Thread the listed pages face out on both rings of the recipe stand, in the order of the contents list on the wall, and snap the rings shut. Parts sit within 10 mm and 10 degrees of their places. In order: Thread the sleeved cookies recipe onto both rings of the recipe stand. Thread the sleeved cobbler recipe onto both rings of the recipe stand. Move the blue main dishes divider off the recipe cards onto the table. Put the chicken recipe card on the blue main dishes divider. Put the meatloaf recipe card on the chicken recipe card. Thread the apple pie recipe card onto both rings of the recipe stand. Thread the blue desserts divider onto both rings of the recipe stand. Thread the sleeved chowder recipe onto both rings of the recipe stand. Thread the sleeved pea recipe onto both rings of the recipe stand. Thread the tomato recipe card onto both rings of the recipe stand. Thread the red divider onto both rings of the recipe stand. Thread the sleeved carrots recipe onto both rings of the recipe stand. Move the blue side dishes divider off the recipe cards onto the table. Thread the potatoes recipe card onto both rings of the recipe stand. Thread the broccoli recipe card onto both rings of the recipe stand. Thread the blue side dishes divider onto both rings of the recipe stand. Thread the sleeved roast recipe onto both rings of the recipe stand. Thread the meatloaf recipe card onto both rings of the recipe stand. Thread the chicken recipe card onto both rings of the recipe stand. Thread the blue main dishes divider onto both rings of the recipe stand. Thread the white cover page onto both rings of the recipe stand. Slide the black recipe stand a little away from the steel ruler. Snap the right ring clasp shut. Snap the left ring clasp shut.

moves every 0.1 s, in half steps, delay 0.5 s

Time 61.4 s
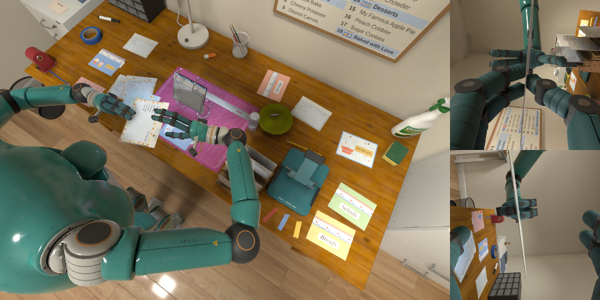C570 R450659330403500524500400500119t500431646i512567647m488567647e507648242 L418663342587488453513599498000t500508645i512495646m488495646e293675364

R520508497496518499500 L531488533486452493500
R513508501495520497500 L532488535483452496500e548520510
R505508503495522497500 L534486537482454503500e564508523
R501506506495522497500 L535484539481454507500e579506527
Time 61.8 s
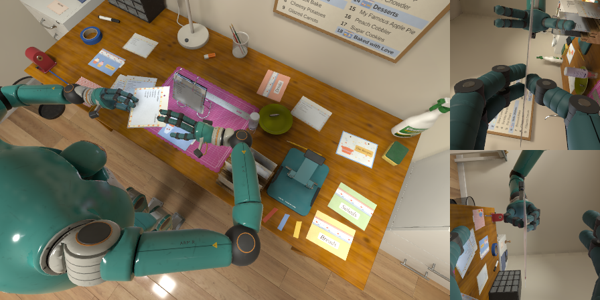C570 R455659329403500525500400500119t500431646i512567647m488567647e507647241 L421661353597489480509599491000t500508645i512495646m488495646e289671365

R498508507495522497500 L537488538477458514500e591498532
R496506507495524497500 L537486540474462521500e599482539
R494506508495524497500 L536484544472470528500e596458545
R494508508495524497500 L533484547471476532500e589438547
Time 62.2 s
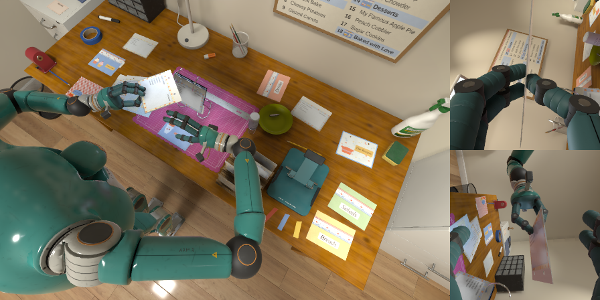C570 R459661329407502538499400503119t500431646i512567647m488567647e507645235 L428658361598485516517597484000t500508645i512495646m488495646e297676365

R494508508495524497500 L531482550470486537500
R495506505495522497500 L528482551469494539500
R495506503495522497500 L524482552467500540500
R495506503496522499500 L522482554466506538500
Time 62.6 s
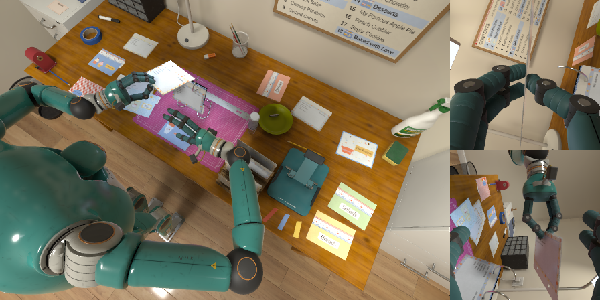C570 R459662331415506553498400507119t500431646i512567647m488567647e507643228 L436655370590501544512595472000t500508645i512495646m488495646e315675372

R496506501496522499500 L521482557466510536500
R500508498496524499500 L522482560466512536500
R499508496496524501500 L529482563466508536500
R499506496496522501500 L536486559468500535500
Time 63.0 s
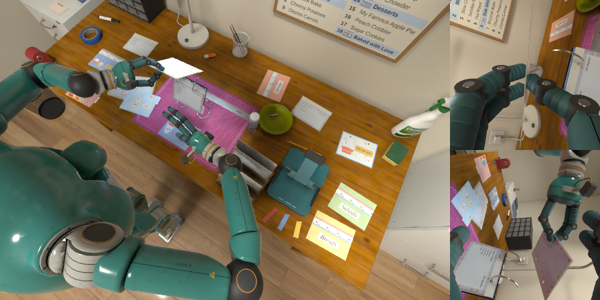C570 R458664333425510566497401511119t500431646i512567647m488567647e506640223 L443652381580535548490587452000t500508645i512495646m488495646e331660381

R499506496496518501500 L544500544474488534500
R500504498498516499500 L552516526481478532500
R500504500498512500500 L549528506488478526500
R500502500498510500500 L542532493492482518500
